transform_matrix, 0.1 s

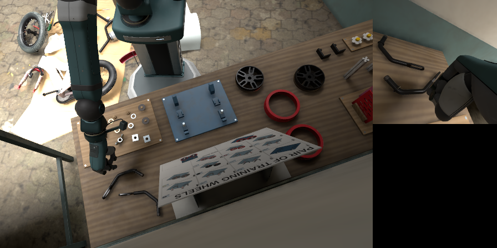R 706 -3 58, 9 16 -98, 97 -25 5, 0, tips 21 44 81, 17 48 125, 6 44 74. Base. Camera 820 313 825, -34 -9 -94, -5 100 -7
matrix: 0.238 0.967 0.094 0.706 0.956 -0.251 0.155 -0.003 0.173 0.053 -0.983 0.058; gripper: 0.000; thumb: 0.021 0.044 0.081; index: 0.017 0.048 0.125; middle: 0.006 0.044 0.074
base: 0.000 0.000 0.000

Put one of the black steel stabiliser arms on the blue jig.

matrix: 0.310 0.947 0.079 0.682 0.921 -0.320 0.221 0.010 0.235 0.005 -0.972 0.064; thumb: 0.022 0.044 0.081; index: 0.017 0.049 0.125; middle: 0.006 0.043 0.075
